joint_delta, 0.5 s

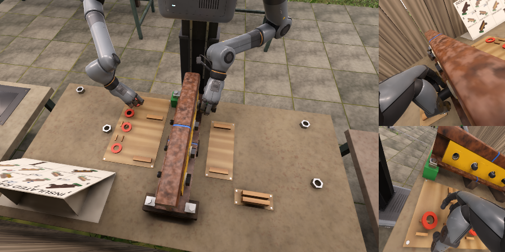R joints -23 59 -18 123 70 -60 -45, 298 -279 44, -20 -9 -98, 35 92 -15, 38, tips 17 9 114, 27 83 115, 6 44 75, -13 40 67. L joints -24 32 -51 132 -24 -64 59, 330 77 116, 1 -15 -99, -100 1 -1, 34, tips 17 -21 123, 26 -71 125, 6 -72 125, -13 -41 61. Torso joints 773. Base. Camera 840 87 795, -51 -8 -86, -15 99 0

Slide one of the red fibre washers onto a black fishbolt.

R500500500500500500500501t500500500m500500500r500500500 L498512510552527467477499t499500500i500500500m500499500r500501506 B500500500
